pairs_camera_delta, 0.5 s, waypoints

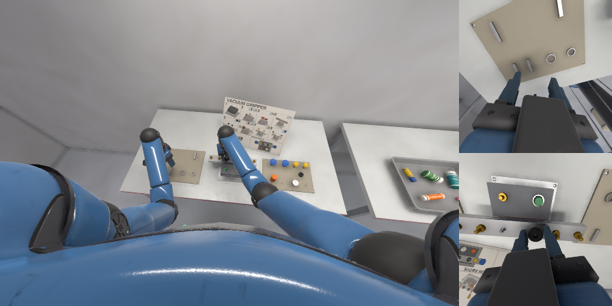R -16 27 889, 0 52 86, -98 15 -9, 36. L -337 45 848, 0 51 86, 81 50 -30, 59. Base. Head 6 59. Camera 894, 0 -51 -86

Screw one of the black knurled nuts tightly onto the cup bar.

R: position x=+0 y=+0 z=-1 rotation rx=+0.0 ry=-1.2 rz=-2.1 grip=-36 | L: position x=+0 y=+0 z=+0 | base forward=+0 left=+0 turn_left=+0.0
